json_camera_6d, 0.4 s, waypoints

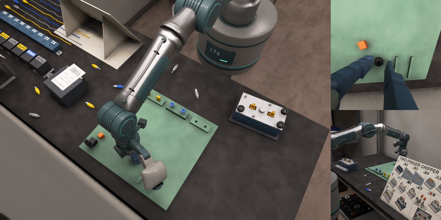R -93 167 781, 11 57 81, 66 57 -49, 32. Base. Camera 810, -1 -49 -87
{"arm": {"position": [-0.093, 0.167, 0.781], "rotation": [0.742, -0.593, 0.314, 0.661, 0.566, -0.492], "gripper": 0.032}, "base": [0.000, 0.000, 0.000]}

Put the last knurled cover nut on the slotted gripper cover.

{"arm": {"position": [-0.097, 0.179, 0.806], "rotation": [0.742, -0.589, 0.320, 0.662, 0.571, -0.485], "gripper": 0.032}, "base": [0.000, 0.000, 0.000]}
